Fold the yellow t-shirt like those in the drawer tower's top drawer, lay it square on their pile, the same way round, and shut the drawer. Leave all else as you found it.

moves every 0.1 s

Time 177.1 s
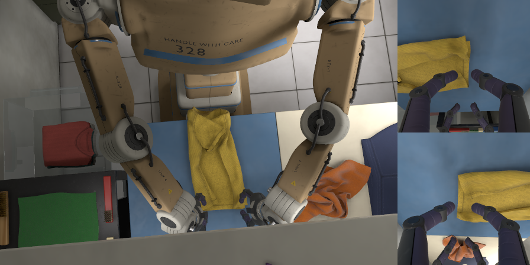C583 R502762224529596503491499600028t500477645i500521646e459672272 L532761226471596498509500400019t500519645i500483644e566674281

R499497501500500501500 L500497502
hold
hold
Li500499500
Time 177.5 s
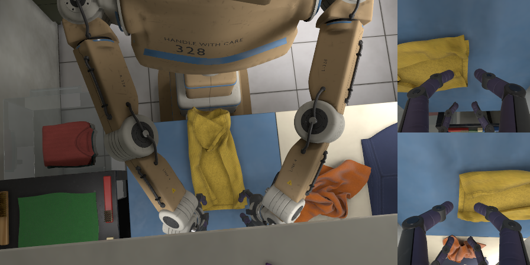C583 R502761223529596504491499600032t500475646i500524646e461673273 L532761225471596498509500400031t500525646i500477647e564674281

hold
R498498504 L501498504
R498498505 L502498506
hold
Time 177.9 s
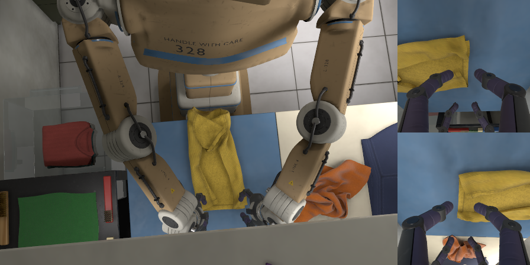C583 R502761223529596503491499600032t500475646i500524646e460672273 L533761226471596497509500400032t500525646i500476647e565674281

hold
hold
R498499503
R498504503e501508501 L501503504e501506500
R499512504e500516500 L501512504e503513499
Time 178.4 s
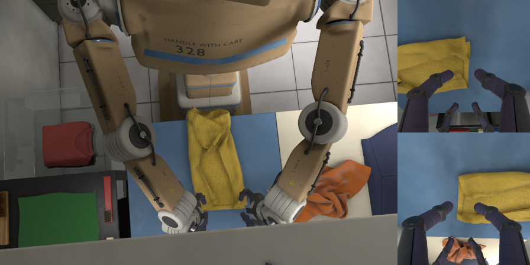C583 R502763224528596503491499600032t500475646i500524646e460673272 L533763226471596497509500400032t500525646i500476647e566674281

R499519503e501523500 L501520503e502520499
R499523503e503527501 L501523503e500524500
R500523503e503528501 L500523503e499525500
R500520503e502525500 L500520504e500523499
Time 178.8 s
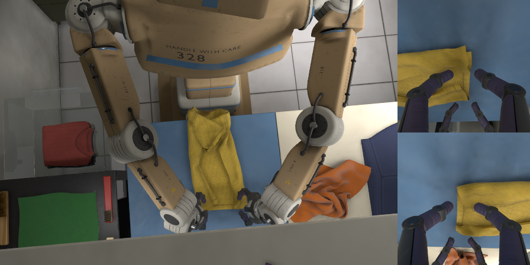C583 R502774224529596503491499600032t500475646i500524646e460683272 L532773226471596498509500400032t500525646i500476647e568683280

R499514503e499519499 L501514503e502518499
Re501511500 L501506503
L500499503
hold
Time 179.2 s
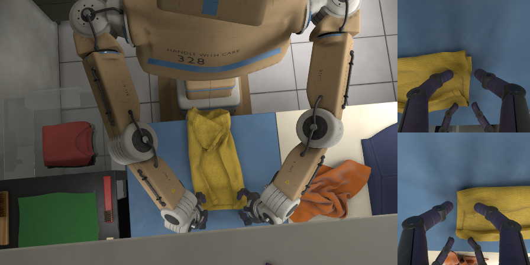C583 R502777224529596503491499600032t500475646i500524646e459687272 L533776226471596497509500400032t500525646i500476647e569687280

hold
hold
R499502504t500497500i500503500 L501502504500501500500t500503500i500497500
R499504505499501499500 L501505505
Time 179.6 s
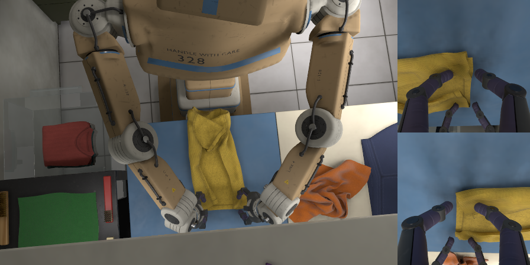C583 R502778224529596503491499600035t500474646i500525646e459687272 L533777226471596498508500400034t500526646i500475647e569687280

R499504505 L501506505
R499504504 L501505505
L501502504
hold
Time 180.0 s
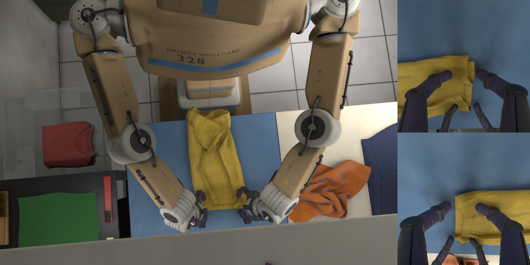C583 R502779224529596502492500600037t500472646i500526646e458688272 L533779227471596498508500400037t500528646i500474647e569689280

Ri500501501
Li500499500
Ri500501501
hold
Ri500502501 L501499503
hold
L500499502i500499500
R499499503
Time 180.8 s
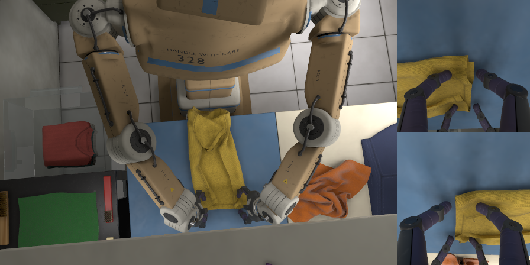C583 R502779224529596502492500600038t500472646i500527647e458688272 L533779227471596498508500400038t500528646i500473646e568689280

Li500499500
R499499503
Ri500502500 Li500499501
R499500503 L500500503
R500501503
L500500503
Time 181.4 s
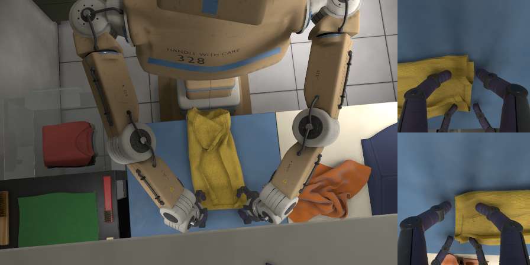C583 R502780225529596503492500600037t500472646i500526646e458688272 L533779227471596498508500400038t500528646i500473646e568689280

Ri500503501 L500501503
hold
R500501503
hold
Rt500503499i500498500 L500501503t500498500i500503500
R500501504t500508498i500489498 L500501504t500493498i500511497
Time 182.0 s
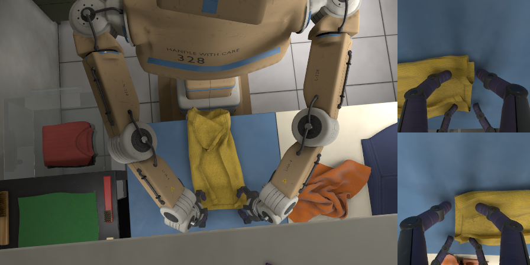C583 R502780225529596503492500600036t500473646i500526646e458689272 L533780227471596498508501400037t500527646i500473646e567690280

R499501505t500502500i500498500 L500501505t500498500i500503500
R499500504t500506499i500491498 L500500504t500493498i500510498
R499500503t500500501i500500501 L500500504t500488497i500517495
R499500504t500507498i500491498 L500500505t500484495i500522492
